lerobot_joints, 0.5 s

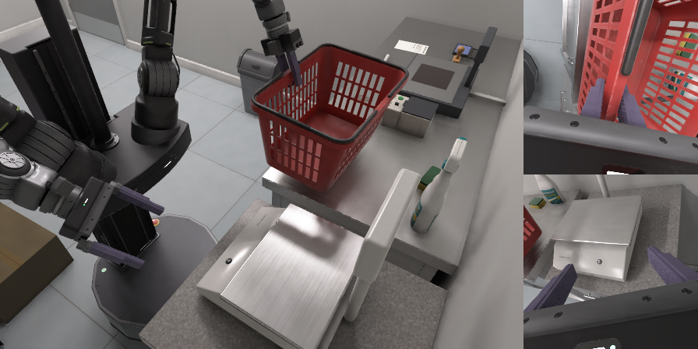R joints -4 -24 -21 138 31 27 108, 463 -245 224, 71 39 -59, 42 -90 -9, 110. L joints -29 -20 -36 112 -29 59 84, 449 381 252, 43 -2 -90, 90 -5 43, 21. Torso joints 586. Camera 879 -468 807, -38 59 -71, 84 54 0
{"right_j1.pos": -4.3, "right_j2.pos": -24.2, "right_j3.pos": -21.5, "right_j4.pos": 137.7, "right_j5.pos": 31.0, "right_j6.pos": 27.3, "right_j7.pos": 107.7, "right_grip.pos": 100, "left_j1.pos": -29.4, "left_j2.pos": -20.3, "left_j3.pos": -36.3, "left_j4.pos": 111.8, "left_j5.pos": -29.4, "left_j6.pos": 58.7, "left_j7.pos": 83.6, "left_grip.pos": 19, "t1.pos": 586.2}

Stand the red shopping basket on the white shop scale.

{"right_j1.pos": -4.4, "right_j2.pos": -24.2, "right_j3.pos": -21.6, "right_j4.pos": 137.8, "right_j5.pos": 31.1, "right_j6.pos": 27.2, "right_j7.pos": 107.5, "right_grip.pos": 100, "left_j1.pos": -29.6, "left_j2.pos": -21.4, "left_j3.pos": -33.4, "left_j4.pos": 112.8, "left_j5.pos": -30.9, "left_j6.pos": 58.3, "left_j7.pos": 87.7, "left_grip.pos": 0, "t1.pos": 586.7}
